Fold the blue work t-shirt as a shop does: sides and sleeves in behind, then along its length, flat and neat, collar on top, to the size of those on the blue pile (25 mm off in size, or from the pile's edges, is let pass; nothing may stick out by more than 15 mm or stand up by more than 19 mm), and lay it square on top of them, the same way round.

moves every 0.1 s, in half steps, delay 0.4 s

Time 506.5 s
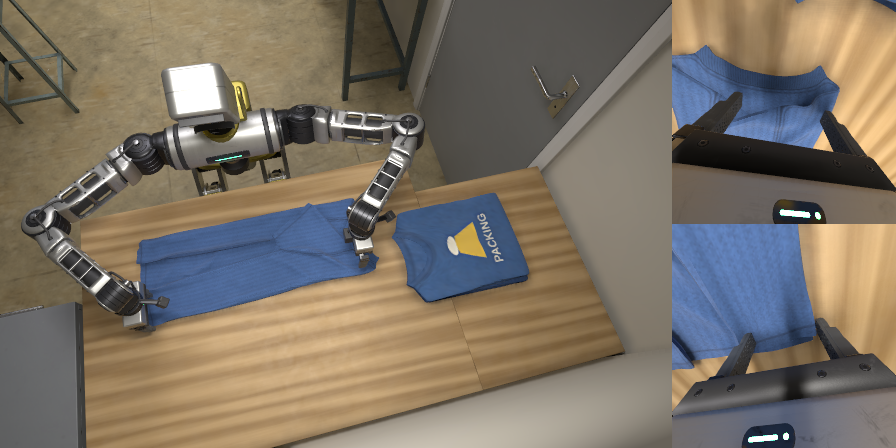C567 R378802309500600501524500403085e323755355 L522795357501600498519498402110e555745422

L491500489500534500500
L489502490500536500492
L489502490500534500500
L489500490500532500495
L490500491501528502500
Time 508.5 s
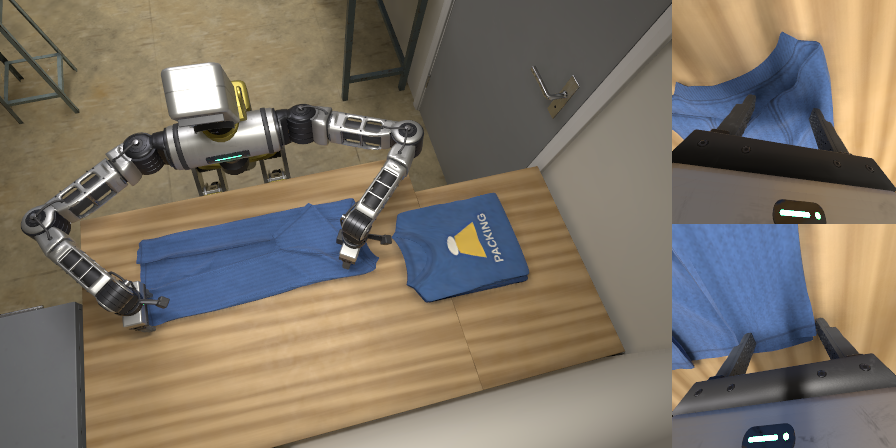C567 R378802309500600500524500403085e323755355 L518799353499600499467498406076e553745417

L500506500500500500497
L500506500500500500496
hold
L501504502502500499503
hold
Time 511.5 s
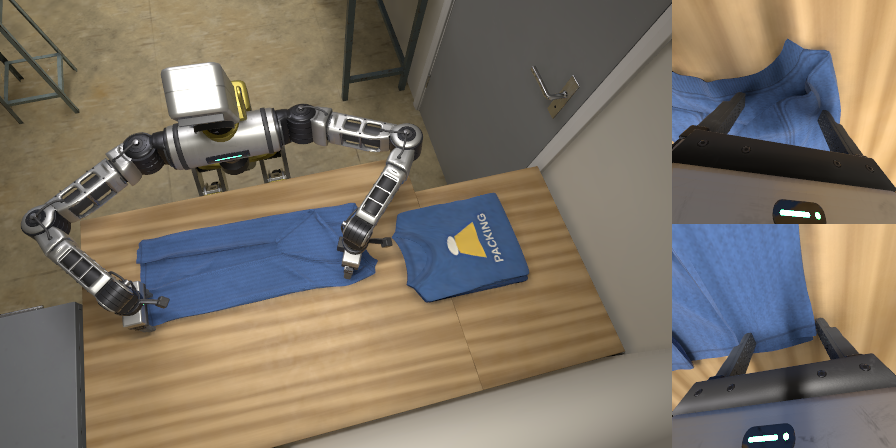C567 R378802309500600500524500403085e323755355 L518802349499600498478498402106e553746414

hold
hold
R497502497 L501500497502498499500
R497496497 L501494497
R499490498 L502488499
R500484500 L500482500
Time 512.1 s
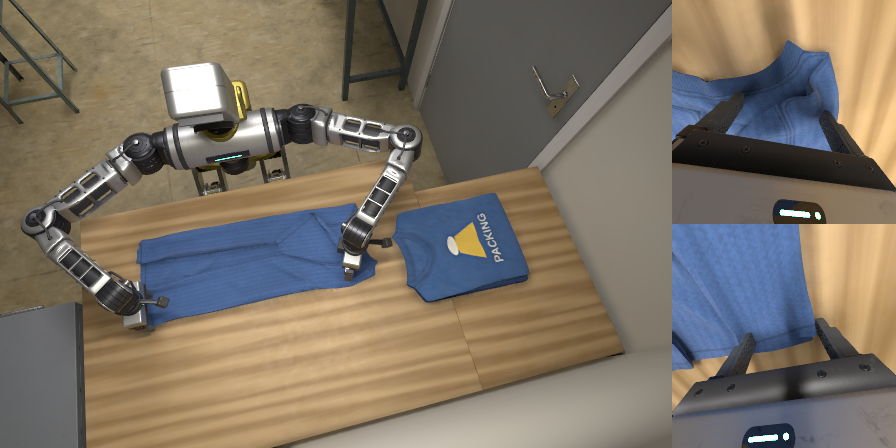C567 R378802309500600500524500403085e323755355 L518802349499600498480498402106e552746413

R500482500 L500480500
R499482498 L499480498
R501484497 L500480500
R500484500 L500480500
R501486502 L500480500
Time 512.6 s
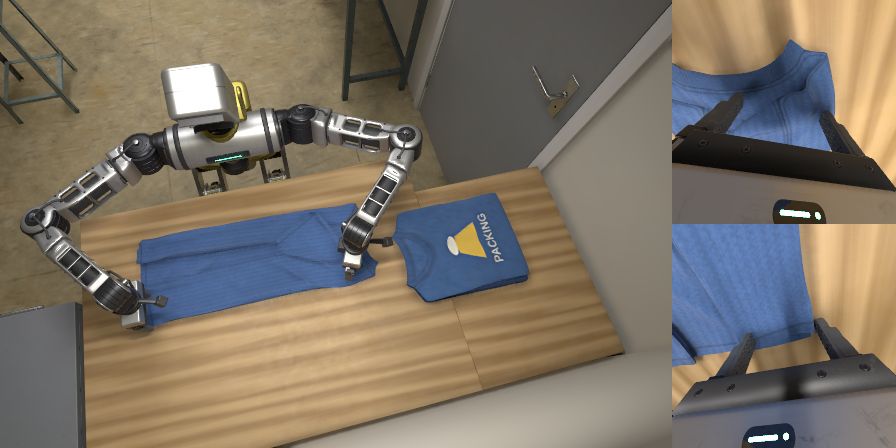C567 R378799309500600500524500403085e323754355 L519799349500600499481499402107e552745413

R501486502500502500500 L497480499500502500497
R500488504500506500500 L495480498500504500500
R500488509500510500495 L492482497499506498496
R501488513499516498500 L489482494497508497500
R500488515497520499496 L483480492497512497494
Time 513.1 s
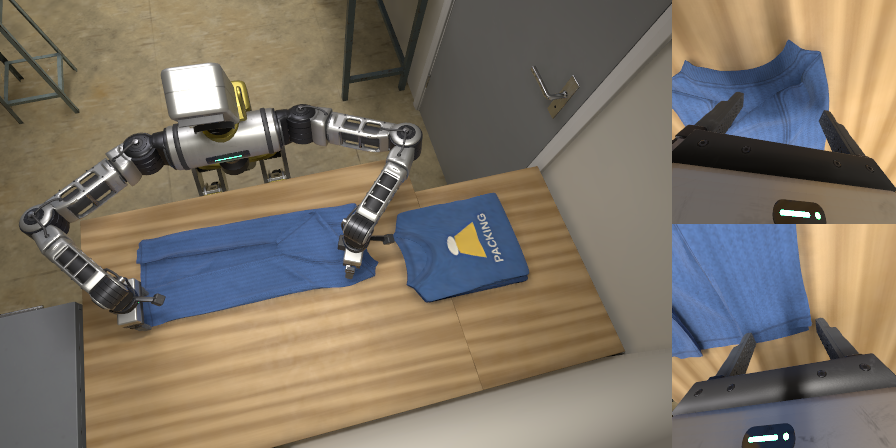C567 R378795309500600500523500403085e323753355 L518793348500600499481499402104e552743413

R499490518497524499500 L481480491498516496500
R501490522497530499494 L478482490498518496493
R502490525497532499500 L476484489496518495500
R500492526497534499495 L475486487496520495492
R499494527497536497500 L473486488498522495500
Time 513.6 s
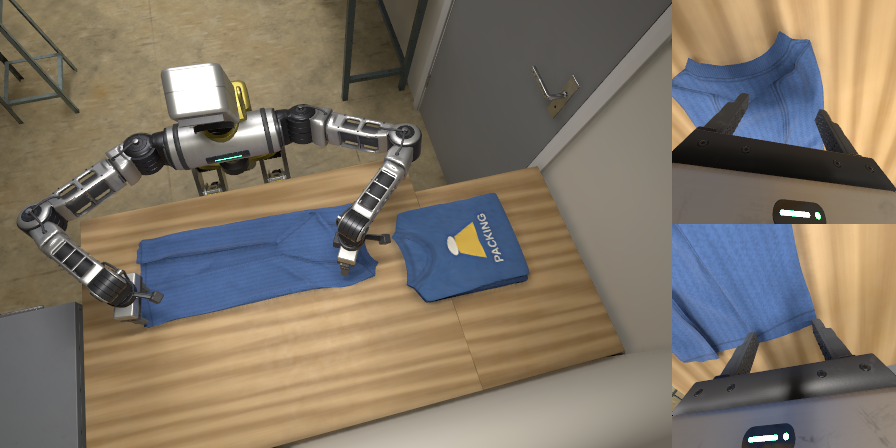C567 R378791313501600498507498400075e321752357 L515788347502600497471498404094e550740410

R501496528497536497494 L473486488498522495493
R501496528497536497500 L473488488496522495500
R501496528498536496495 L473490488496522495494
R500498526498534496500 L473492488498520495500
R500498524499532498497 L476494489498518495494
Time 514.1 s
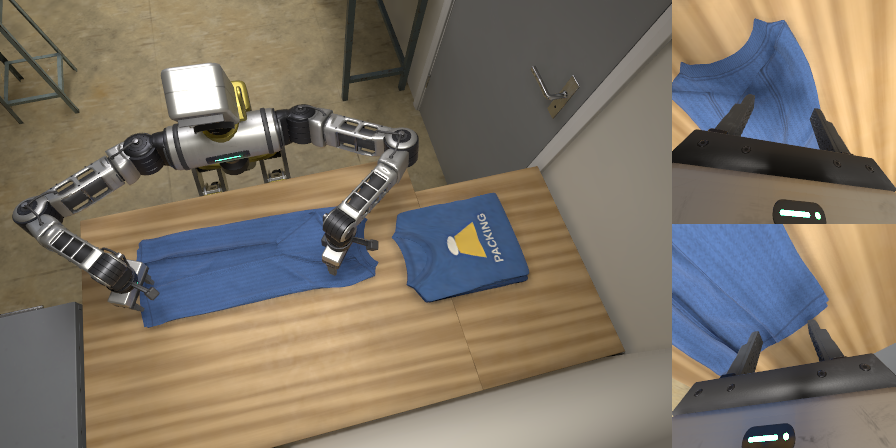C567 R378789319501600495478495403058e319752360 L508784344505600494455497411072e548738406

R501500522499528498500 L478494490498516495500e484484483
R502500519497524497500 L482494493498514495500
R500500511497514499500 L489498496498508496500
R500498504500504500500 L497500497
hold
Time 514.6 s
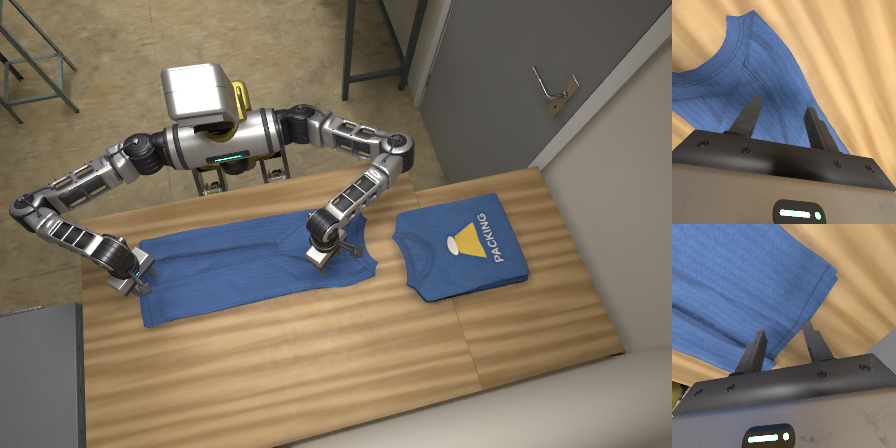C567 R378789326502600492448494415050e316752363 L501781341509599490439497421060e544736400

L500500500
hold
R501502497 B500500499
R503502497 L499500498 B499500498
R503500497 L497500497500502500500 B499500496
R505500496500498500500 L495500498 B499500494
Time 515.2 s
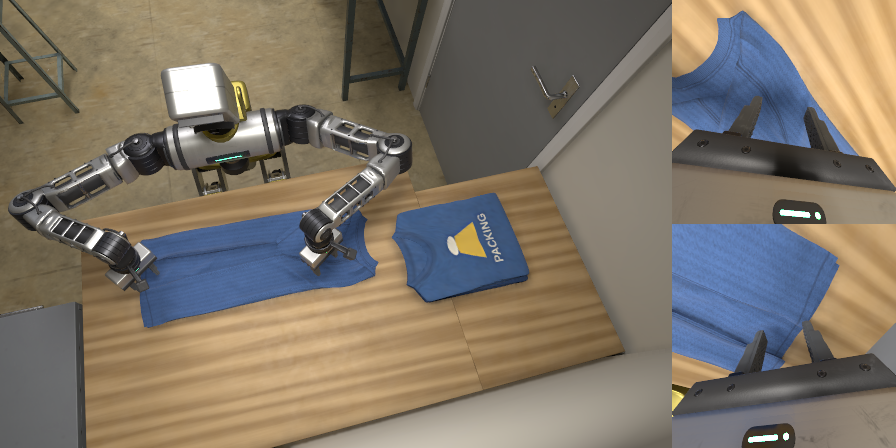C567 R378788329502600491441494420050e314752364 L499781340511599488435498424060e543734399

R507500495 L495500498 B499500493
R510500493500498500500 L496500495 B498500492
R511500491500498500500 L496500495500502500500 B497500490
R512500488500496500500 L495500498 B497500488
R515500489500496500500e513492485 L495500498500502500500 B497500487
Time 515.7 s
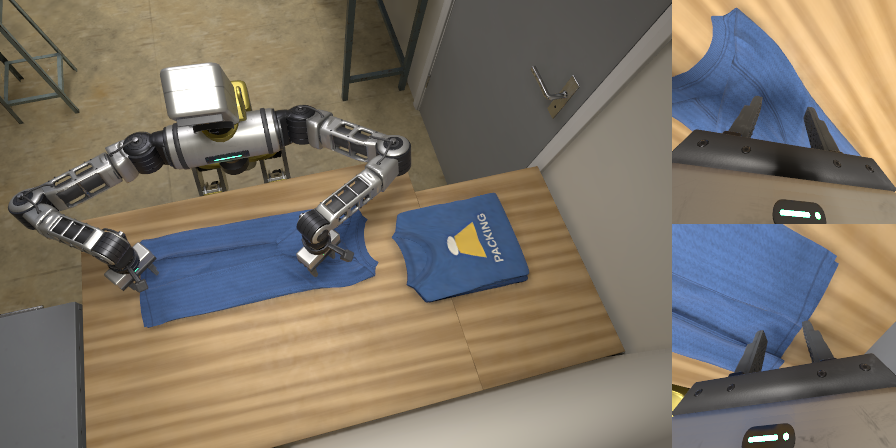C567 R377789329502600491440494420050e314752365 L497781339510599488433498426060e542734397

R518500486500496500500e511488486 L496500495 B497500486
R521500484500494500500e517494479 L497500497 B497500484
R523500483500494500500 L497500497500502500500 B496500483
R523500483500494500500 L497500497 B496500482
R526500480499494498500 L497500497 B496500481
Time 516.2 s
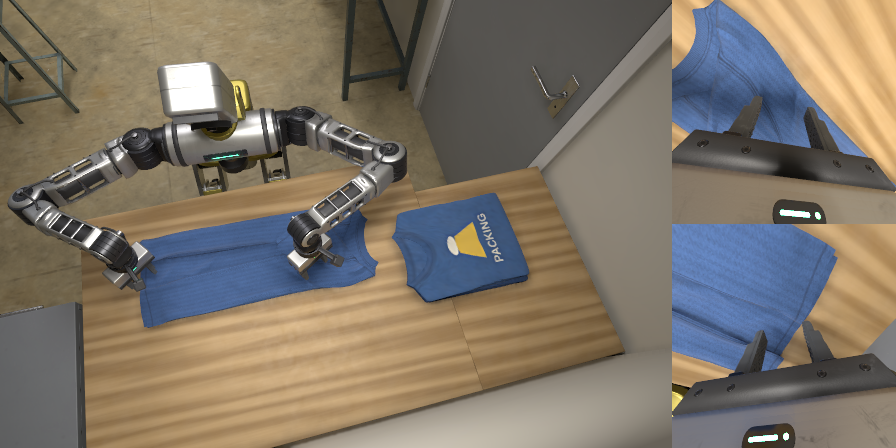C567 R376789329501600491439494421050e314751368 L491781336510599488429498430060e539734393

R527500477499494498500 L495500498 B495500480
R530500478500492500500 B495500479
R532500479500492500500 L497500499500502500500 B495500478
R533502477500492500500 B495500478
R533500475500492500500 L497500499 B495500477
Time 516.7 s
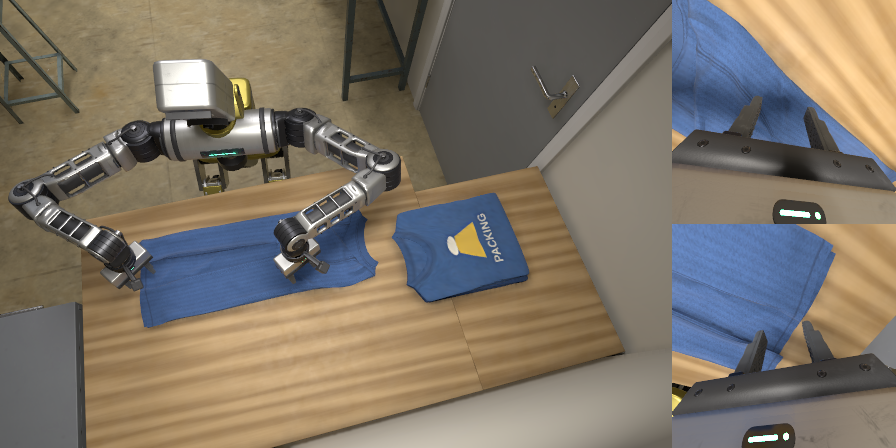C567 R375789330502600491438494421050e314750371 L483781333509599487424498436060e535733386

R533498475498490501500 B495500477
R534500474498490501500 L497500499 B494501476
R536500473500492500500 B494501476
R536500473500492500500 B495500476
R536502473500490500500 L497500499 B495500476
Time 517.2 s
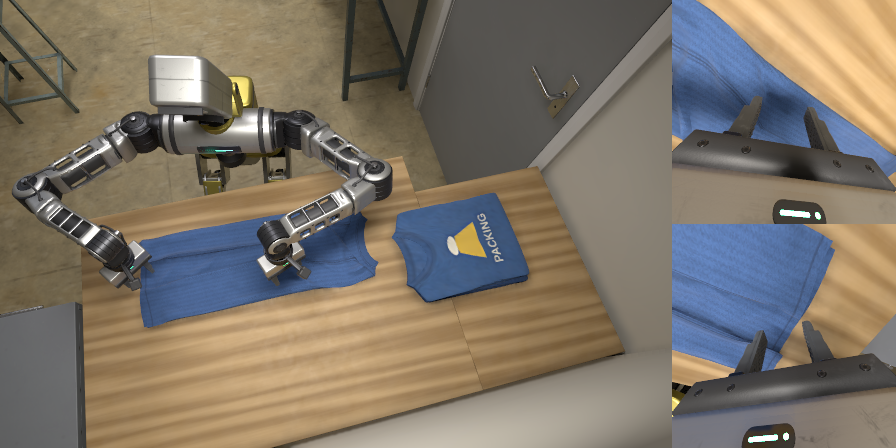C567 R374789330502600491438494422050e316750376 L472781331507599486417498444060e528733378

R536500473499490498500 B494500475
R536498473499490498500 B494500476
R536500473500490500500 B495500476
R538502472500490500500 L502502499 B495500477
R539500474498490501500 B495500477
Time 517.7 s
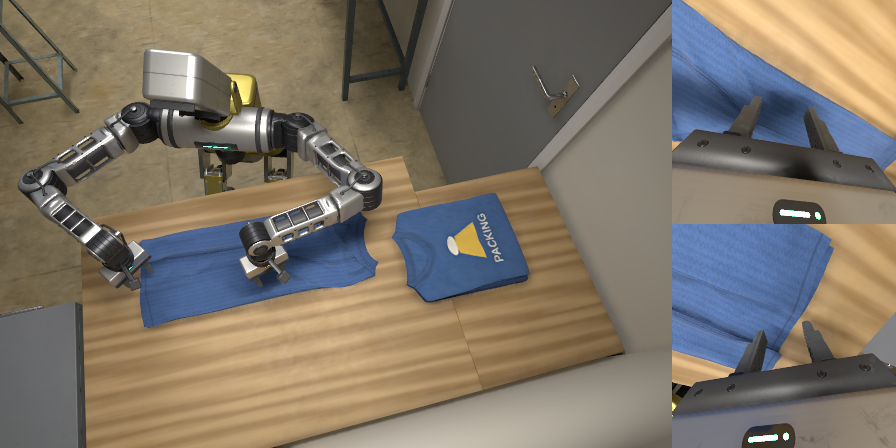C567 R374789330501600491438494422050e318749379 L462781330506599486413498451060e523733373

R537500475498492501500 L503500501 B495500478
R534500474500492500500 B495500478
R535500476500490500500 L503500501 B495500479
R534500479500490500500 L503500501 B495500480
R533498477499492498500 L504500500 B496500481
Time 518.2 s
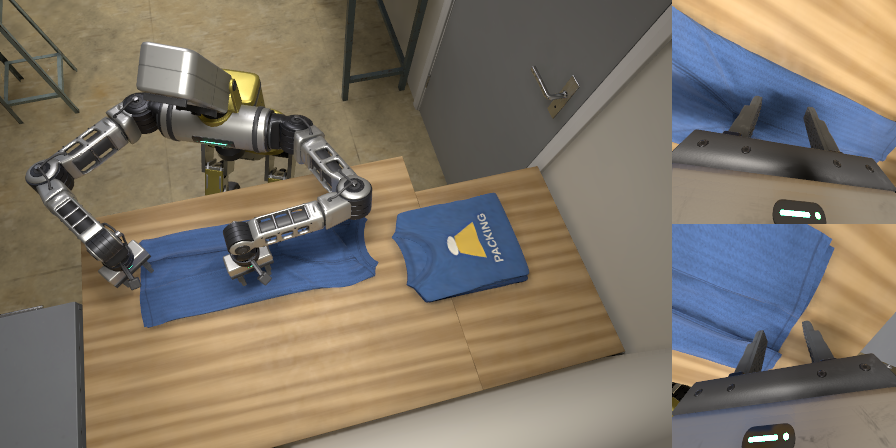C567 R374789330501600491438494422050e322749384 L452781330505599485409498459060e516733367

R532500477499492498500 L504500500 B496500482
R531500480498492501500 L504500500500498500500 B496500483
R529500481498494501500 B496500484
R527498482500494500500 L504500500 B497500486
R525500483500494500500 L504500500 B497500487
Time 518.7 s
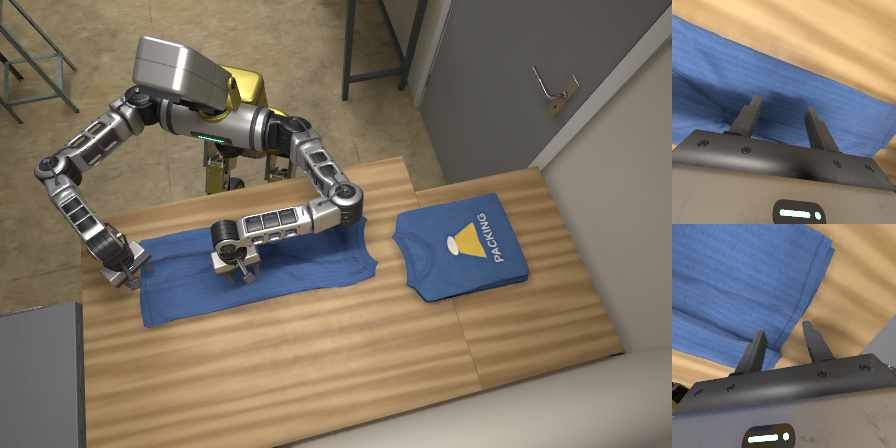C567 R374789330502600491438494421050e326748388 L444781331504599485406498466060e511733363

R524500485500494500500 L505500502500498500500 B497500488
R520500487500494500500 L505500502 B498500490
R519500488 L506500499 B498500492
R517500488500496500500 L506500499 B498500493
R515500494 L507500501500498500500 B499500494
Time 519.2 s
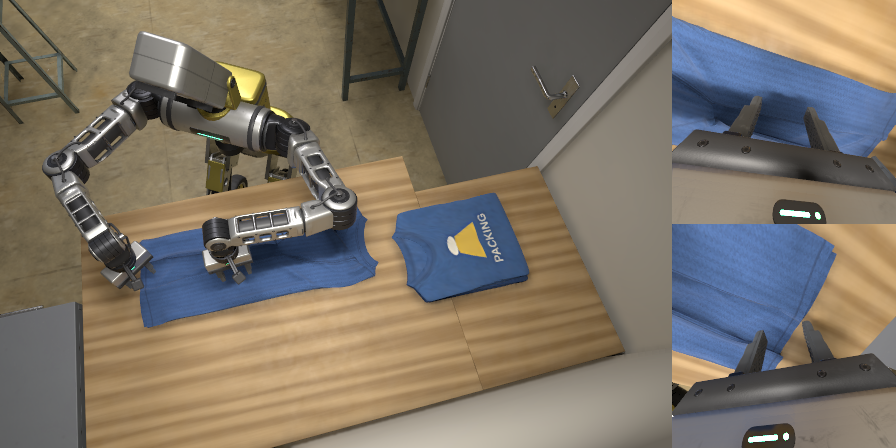C567 R375789330502600491439494421050e331748391 L439781332503599485405498470060e507733360

R513500494498496501500 L504500500 B499500496
R508500494 L504500500
R507500497500498500500 L507500501500498500500
R507500497
L504500498
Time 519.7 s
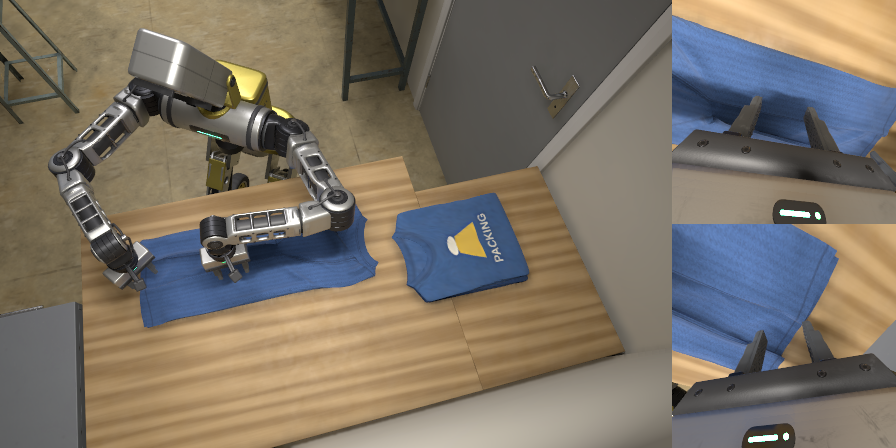C567 R377789329502600491440494420050e335747392 L438781333503599485404498472060e506734359

hold
hold
R498500510497508497500 L486500493
R495498519494518496500 L469500485500502500497
R494498527491522495500 L459502481499504498500
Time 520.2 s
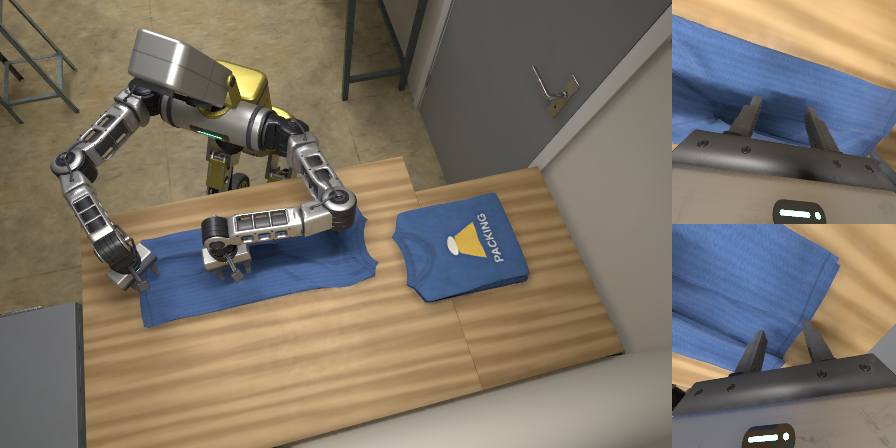C567 R378789329502600491441494420050e336747391 L439781333503599485404498471060e506734360

R495498528491524493500 L455502478
R493498529491526493500 L453504477497504499500
R492498532491526493500 L450504476497504499496
R493498534492526491500 L446504476
R490500533492526491500 L443506475500504500500
